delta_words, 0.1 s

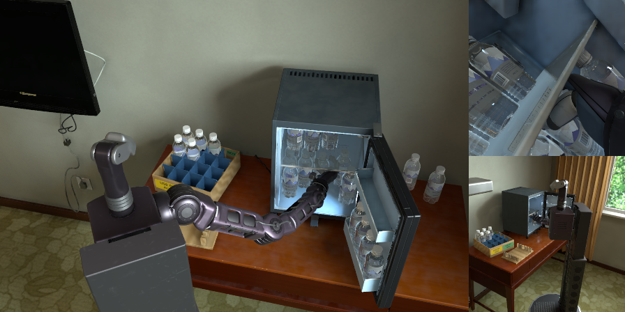R 299 1213 1345, -17 -4 99, 99 0 17, 42, tips 12 12 104, 19 66 105, 5 67 105, -8 34 56, -18 33 50. Base. Camera 1425, -2 66 75, 100 3 0

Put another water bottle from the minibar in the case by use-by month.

R left 1 away 11 tipaway 0t500500500i500500500m500500500r500500499l500500500 B500500500
